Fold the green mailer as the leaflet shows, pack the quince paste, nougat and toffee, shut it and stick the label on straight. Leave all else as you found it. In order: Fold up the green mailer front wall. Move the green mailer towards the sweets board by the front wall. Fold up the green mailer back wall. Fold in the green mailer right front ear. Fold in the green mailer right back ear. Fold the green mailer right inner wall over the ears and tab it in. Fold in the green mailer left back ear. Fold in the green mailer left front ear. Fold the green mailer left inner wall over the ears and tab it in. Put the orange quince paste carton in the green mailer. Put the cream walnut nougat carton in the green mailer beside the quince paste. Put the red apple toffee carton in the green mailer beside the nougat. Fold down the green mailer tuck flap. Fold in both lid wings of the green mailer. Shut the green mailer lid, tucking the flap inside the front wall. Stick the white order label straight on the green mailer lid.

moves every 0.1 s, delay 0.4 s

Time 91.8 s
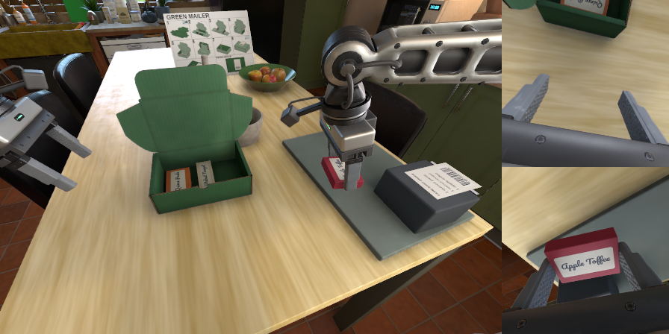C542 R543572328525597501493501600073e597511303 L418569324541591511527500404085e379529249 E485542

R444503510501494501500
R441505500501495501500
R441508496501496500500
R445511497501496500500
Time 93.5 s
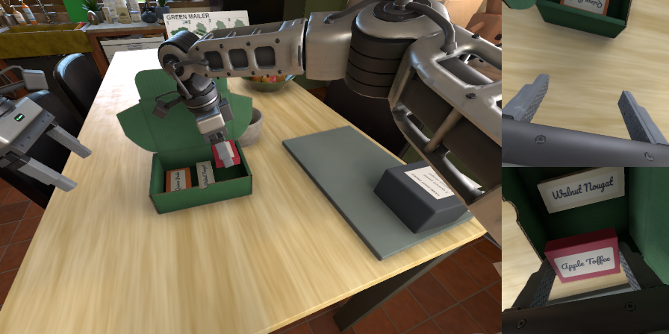C542 R485578347523597507472500596073e539515317 L418569324541591511527500404085e379529249 E485542

R499515500
R500508500
hold
R500501500
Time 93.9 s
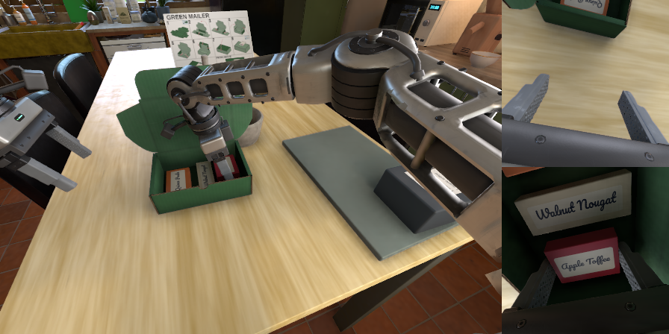C542 R485592349523597506472500596073e537523318 L418569324541591511527500404085e379529248 E485542

hold
hold
R500500500500500500512
hold
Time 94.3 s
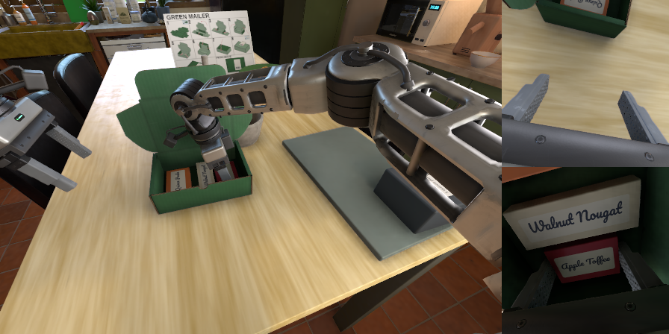C542 R485597349523597507472500596073e536526318 L418569324541591511527500404085e379529249 E485542

hold
hold
R500495500
R500485500
R501471500
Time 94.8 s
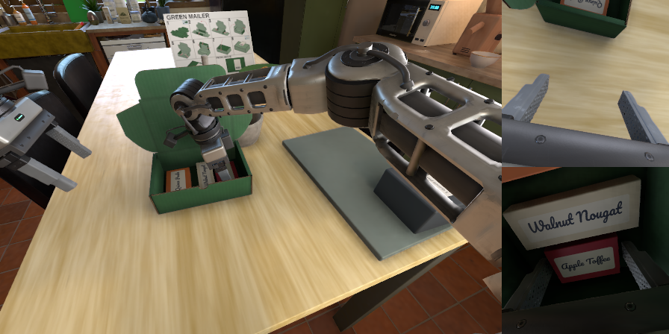C542 R485597349523597507472500596085e536526318 L418569324541591511527500404085e379529249 E485542

R502457500
R509451500
R521454500
R535462500500500500497
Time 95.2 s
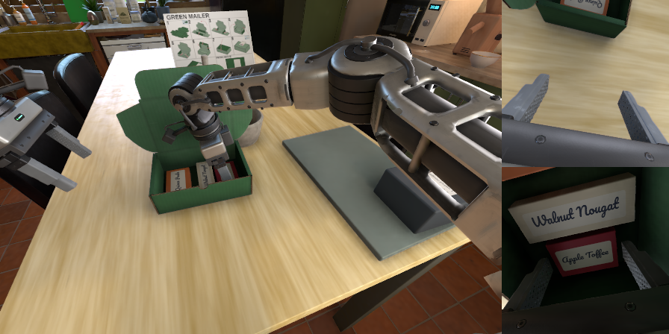C542 R485592349523597507472500596085e537524318 L418569324541591511527500404085e379529249 E485542

R547470500e544478498
R553475500500501499497
R555476499
R550478500498500502497
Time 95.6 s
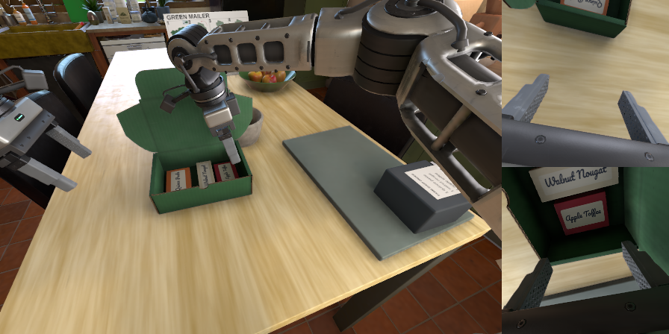C542 R491573349523597507472500596083e542514317 L419569324541591511527500404085e379529249 E485542

R541480503497500507500
R523484507495500515497
R503488511493500524500
R489492514491500531497
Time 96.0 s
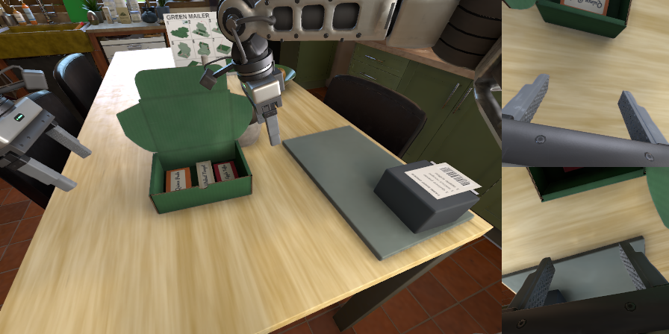C542 R513562349523597507473499596076e563506315 L418569324541591511527500404085e379529249 E485542

R482492516490500534500
R480491516490500536497 L505502502
R480490516490500536500 L513505506500500499500
R481489516490500536497 L526510512501500497500
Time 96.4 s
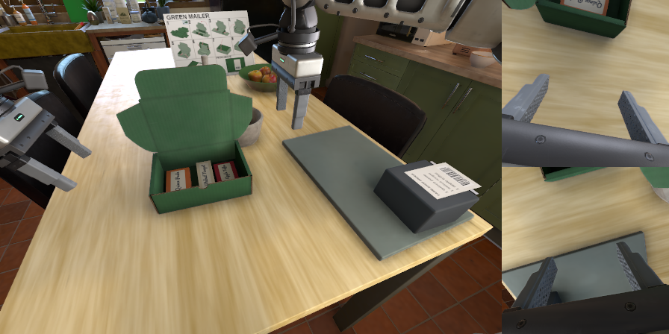C542 R520556353496600499472500596070e579508312 L418569324541591511527500404085e379529249 E485542

R481487517490500536500 L540515519501500496500
R482486517490501536497 L546519521501499496500
R483486517489501536500 L544520520501499496500
R485485517490500536497 L533520515501499496500
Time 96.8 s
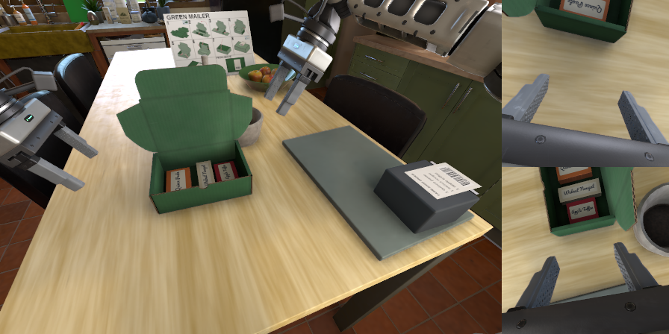C542 R512552359447583484472500596064e585518312 L422570326542590511527500404085e380529250 E485542

R486485517490500535500 L518520509
R488487514492500530497 L507517503501500499500
R492490510494500522500 L502512501
R496493506496500513497 L500508500
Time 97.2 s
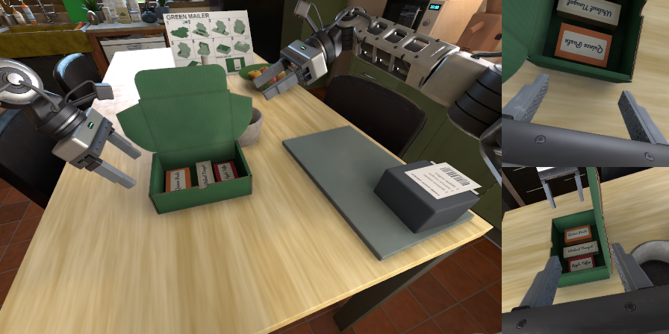C542 R504546367413542475473500596058e582530314 L440578334547588513527499404085e385534260 E485542

R498498503498500506500
R499501502499500501497
R499501501500500500500
hold
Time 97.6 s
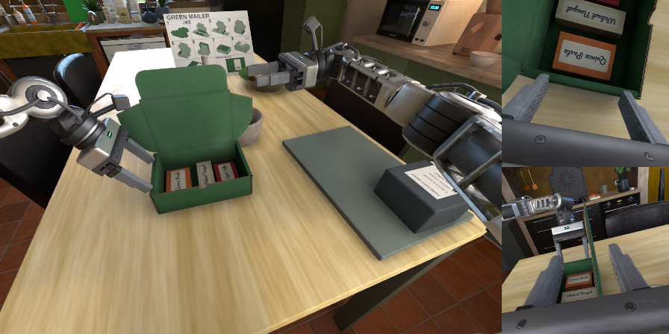C542 R500541372404503473473500596052e572540317 L444583336549586514528500404085e388537262 E485542

hold
hold
hold
R500501502
